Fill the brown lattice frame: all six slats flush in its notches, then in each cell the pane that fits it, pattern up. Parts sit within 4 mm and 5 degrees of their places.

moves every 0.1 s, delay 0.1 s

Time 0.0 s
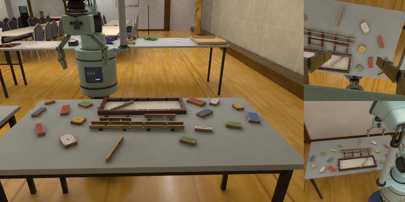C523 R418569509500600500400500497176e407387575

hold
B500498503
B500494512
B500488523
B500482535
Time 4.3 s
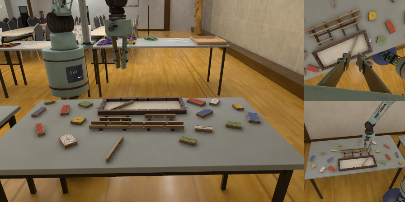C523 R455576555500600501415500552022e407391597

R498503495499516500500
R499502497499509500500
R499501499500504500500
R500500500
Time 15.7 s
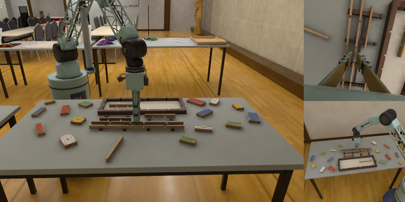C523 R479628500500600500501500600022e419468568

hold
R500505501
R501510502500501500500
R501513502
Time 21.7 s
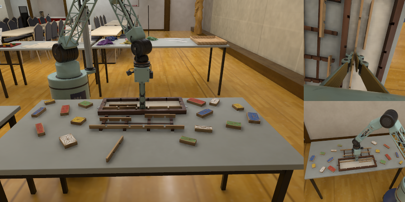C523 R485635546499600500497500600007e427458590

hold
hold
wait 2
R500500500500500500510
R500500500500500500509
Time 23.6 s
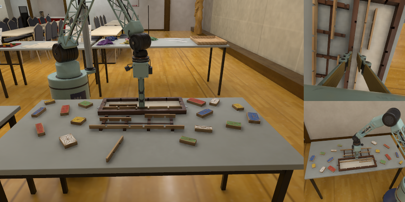C523 R484626534500600500498500600022e421456587

R496499454500501500500
R496499454
R496500454499501500500
R495501454
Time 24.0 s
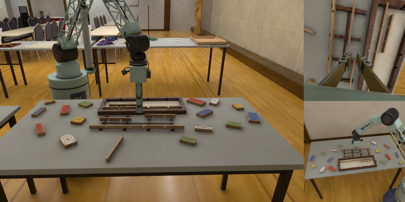C523 R482626514500600501499499600022e420462576

R495502454498501500500
R496503457
R497505462498501499500
R497506471
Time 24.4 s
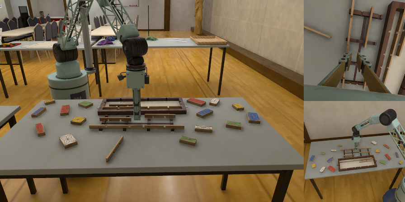C523 R480627496500600501501499600022e419470565

R498505481498501500500
R499503490
hold
hold
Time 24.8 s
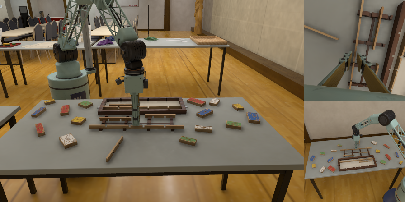C523 R479628490500600501502499600022e419473562

R501500501
hold
hold
hold
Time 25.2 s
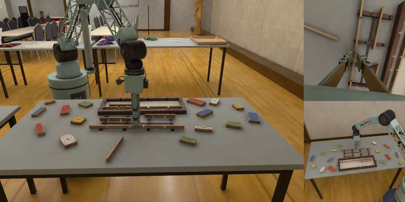C523 R480628490500600500501500600022e419472562

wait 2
R500505501
R500510502
R500513502
R499511501
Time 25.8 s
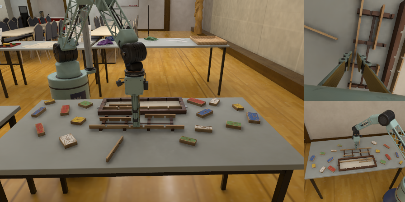C523 R480631491500600500502500600022e420473562

R500509500
R500506500
hold
hold
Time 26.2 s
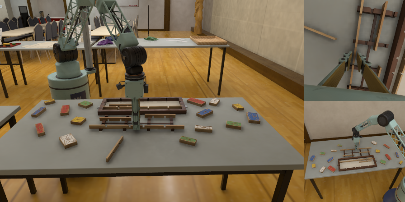C523 R479635491500600500502500600022e421475561

R500499500500500500478
R500500500
hold
hold
hold
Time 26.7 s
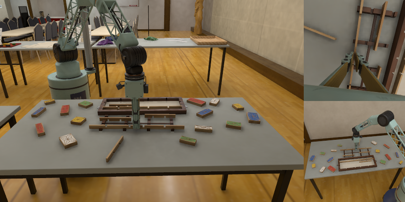C523 R479634491500600500501500600007e421475561

hold
hold
hold
R500494500
R500488500
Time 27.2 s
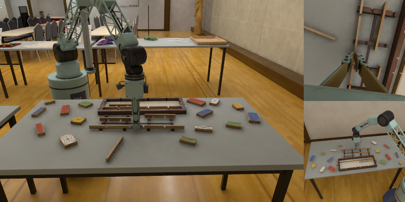C523 R479634491500600500501500600007e420474561

R500481500
R500479501500499500500
R500484506500492500500
R501492512500484500500
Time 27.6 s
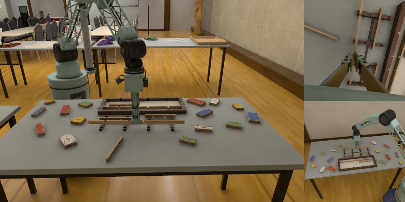C523 R479626492501600499496501600007e418470564

R501497519500476500500
R501496524501470501500
R502495526501468501500
R503498526501468501500
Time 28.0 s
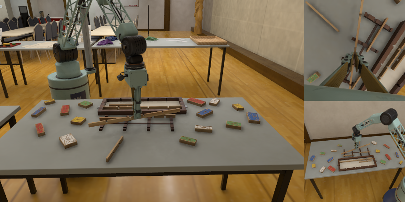C523 R480624501500600499455501589007e418465570

R501499527501467500500
R501499526501467500500
R502499526501468500500
R502501526501468501500
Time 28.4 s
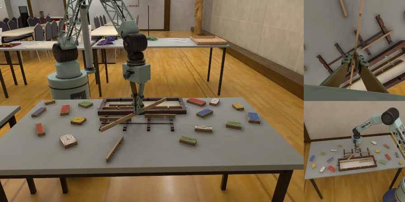C523 R481624513501600499417501556007e418461577

R501500526501467501500
R502500526501467500500
R501501526501467501500
R502500526501468501500
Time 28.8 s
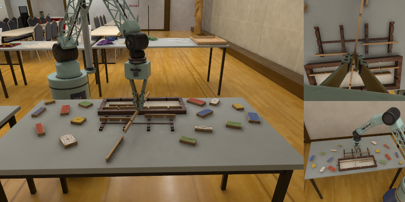C523 R481624525500600499400500509007e419457583

R502500526501468502500
R501500526500467502500
R501501526500467502500
R501501526500468503500
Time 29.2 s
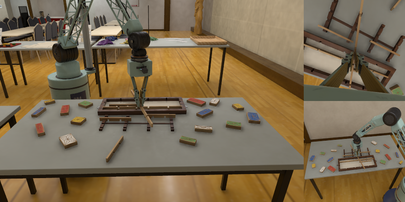C523 R482624536498600498409497459007e421454590

R502501525500468503500
R502501526499468503500
R502502526499467502500
R502503526499467501500
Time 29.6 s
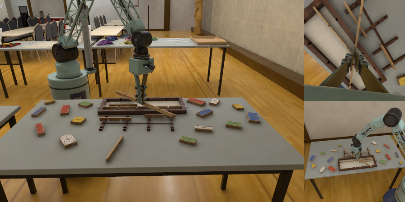C523 R483625547496600494440493420007e423452598

R502504526499467501500
R501504526498468501500
R501504523498472501500
R501504519499476501500
